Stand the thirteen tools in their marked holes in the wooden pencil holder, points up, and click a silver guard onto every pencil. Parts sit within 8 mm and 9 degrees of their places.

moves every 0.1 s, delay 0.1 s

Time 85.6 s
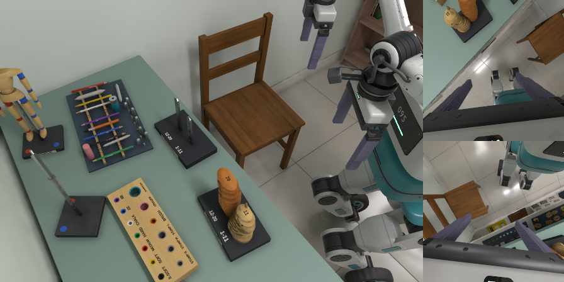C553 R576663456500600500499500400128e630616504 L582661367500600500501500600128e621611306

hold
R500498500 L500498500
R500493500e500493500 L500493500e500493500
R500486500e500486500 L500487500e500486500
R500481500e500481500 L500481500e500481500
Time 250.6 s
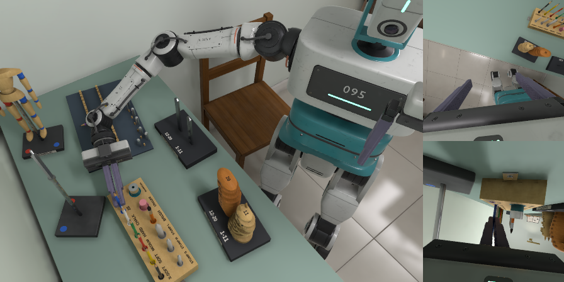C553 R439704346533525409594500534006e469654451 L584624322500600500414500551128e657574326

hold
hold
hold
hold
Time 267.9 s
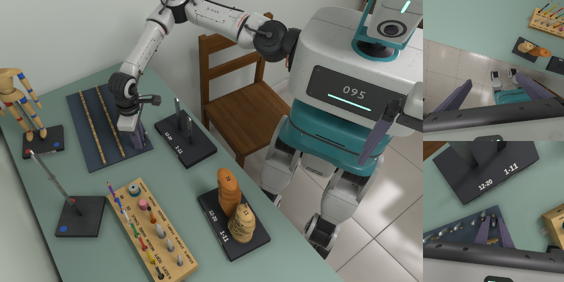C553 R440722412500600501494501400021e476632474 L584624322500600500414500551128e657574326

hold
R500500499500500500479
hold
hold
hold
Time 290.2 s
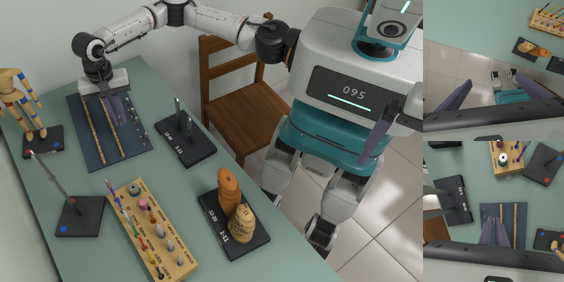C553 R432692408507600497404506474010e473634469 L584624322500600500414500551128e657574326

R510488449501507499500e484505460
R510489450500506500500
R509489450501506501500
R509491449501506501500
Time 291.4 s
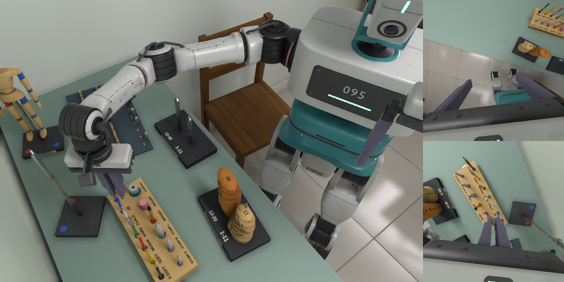C553 R444682343501600501400501505010e468636410 L584624322500600500414500551128e657574326

R500506495
hold
R500500500500501500500
hold
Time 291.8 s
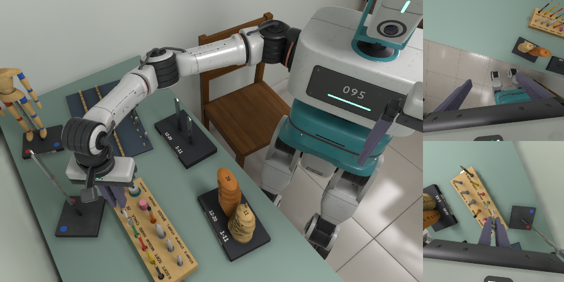C553 R445685339500600500400500506010e469637407 L584624322500600500414500551128e657574326

R501500500500500500500
hold
hold
R500502501
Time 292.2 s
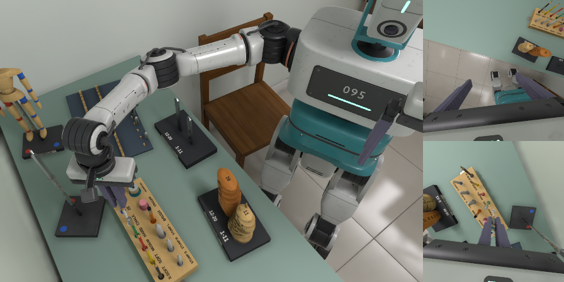C553 R445685339500600500400500506010e469637407 L584624322500600500414500551128e657574326

R500505501
R500507500
R500509500
R500511500
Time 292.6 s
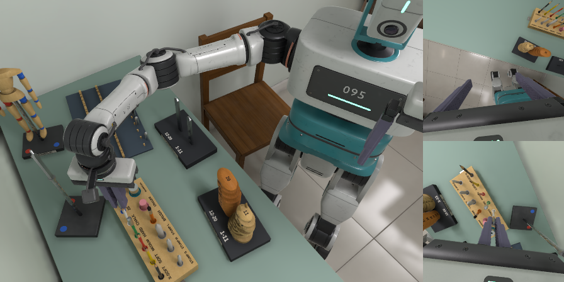C553 R445686339500600500400500506010e469637407 L584624322500600500414500551128e657574326

R500512500
R500512500
R500511501
R499511500
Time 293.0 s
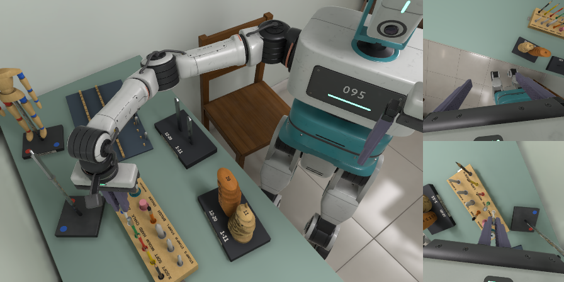C553 R445691339500600501400500506010e469640408 L584624322500600500414500551128e657574326

R500511500
R500513501
R500516501
R499517501501500499500
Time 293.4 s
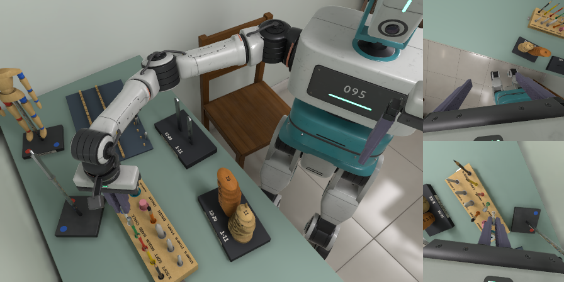C553 R445693339499600499400499506010e468641409 L584624322500600500414500551128e657574326

R499516501
R499509501
R500501501
R500496501
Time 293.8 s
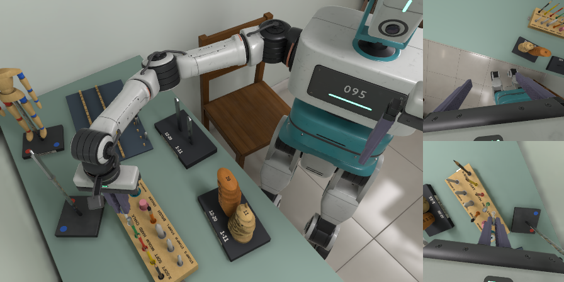C553 R445694339500600500400500506010e468641409 L584624322500600500414500551128e657574326

R500491500
R500491500
hold
hold
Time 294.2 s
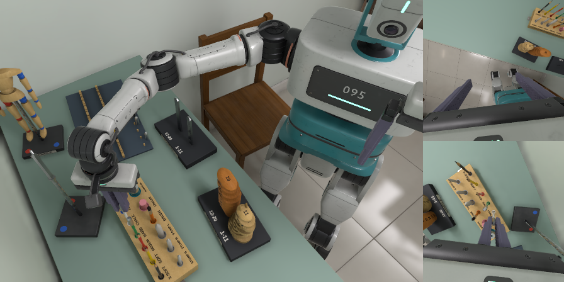C553 R445691339500600500400500506010e468640408 L584624322500600500414500551128e657574326

hold
hold
R500505500
R500509500500500500511
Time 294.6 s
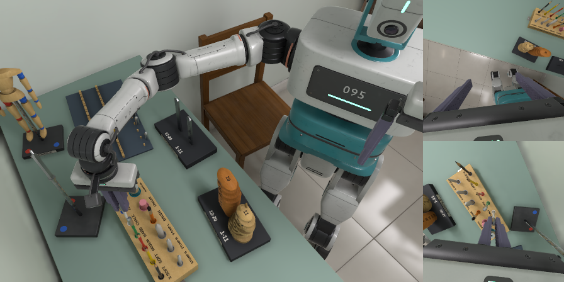C553 R445691339500600500400500506010e468639408 L584624322500600500414500551128e657574326

R500507500
hold
hold
hold
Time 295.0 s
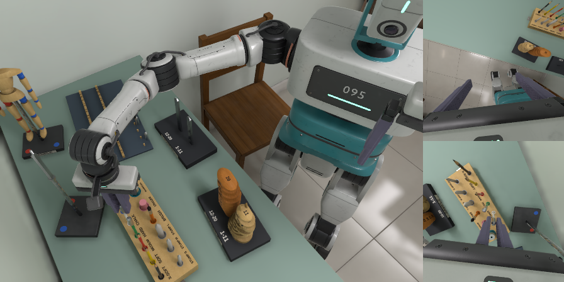C553 R445693339500600500400500506021e468641408 L584624322500600500414500551128e657574326

hold
hold
hold
hold
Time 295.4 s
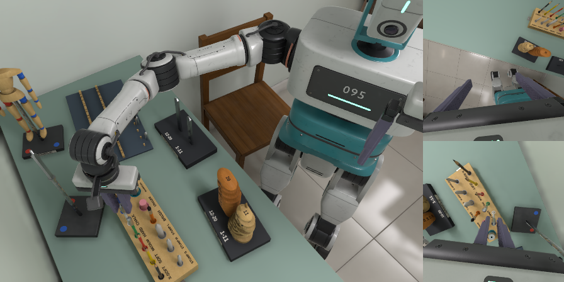C553 R445693339500600500400500506021e468641408 L584624322500600500414500551128e657574326

hold
R500491500
R500482502500501500500
R499474513500504500500
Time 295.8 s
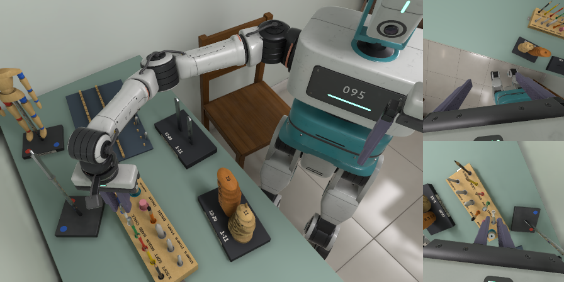C553 R445691339500600500400500507021e468640408 L584624322500600500414500551128e657574326

R497471526500508500500
R495476538500512500500e490488535
R495484546500514500500e492491544
R496492550500515499500e493498547
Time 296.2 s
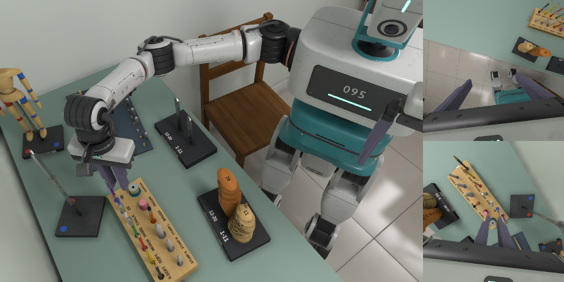C553 R443680352500600500402500520021e466636417 L584624322500600500414500551128e657574326

R496497550500515499500e497501547
R495501550500516499500
R495504551501516499500
R495507550501515499500
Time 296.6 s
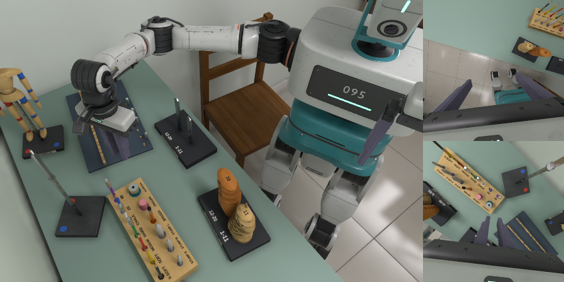C553 R441679374500600499410500543021e464635439 L584624322500600500414500551128e657574326

R495510549501515500500
R495513549500515500500
R495515548500515500500
R495517548500515499500
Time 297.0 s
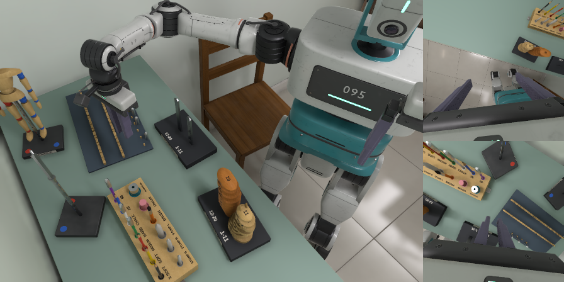C553 R439684396500600500422500562021e469635459 L584624322500600500414500551128e657574326

R495519547501514499500
R496522545501514500500
R496524544500514500500
R495526543500513500500
